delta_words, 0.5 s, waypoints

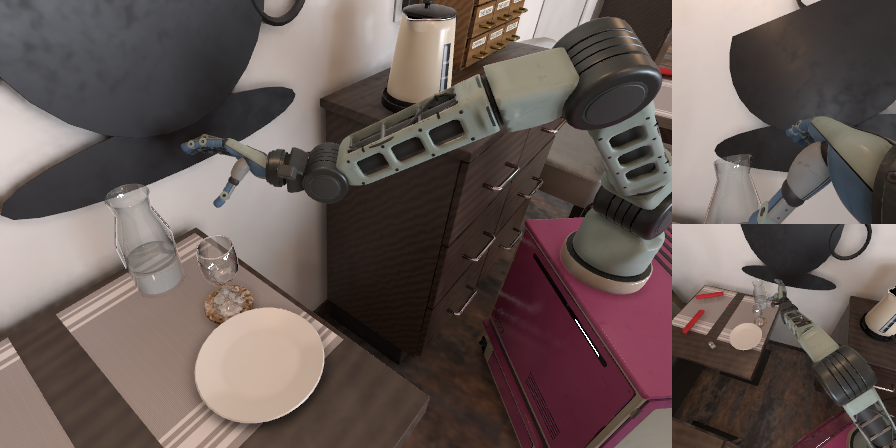R -227 381 587, -86 39 -34, -52 -59 62, 81, tips 13 -16 101, 18 95 101, 3 95 102, -10 95 99, -24 93 82. Camera 585, 1 64 77, 100 -1 0

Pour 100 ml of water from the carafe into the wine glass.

R left 8 down 2 away 6 tipnear 33 cw 3 tipright 4t500500500i500500501m500500500
